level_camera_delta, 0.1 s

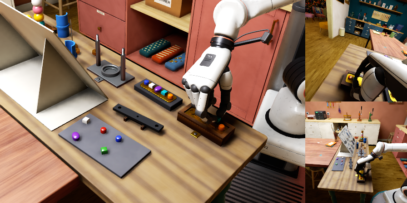R 208 618 729, 22 94 -25, -75 0 -66, 1, tips 24 50 155, 26 80 157, 9 64 89, -15 60 79, -31 59 72. Camera 1448, 4 61 79, 100 -6 0

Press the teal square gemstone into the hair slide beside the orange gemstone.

R500501499500500500499t501507497i501494497m500500500r500500500l501500500
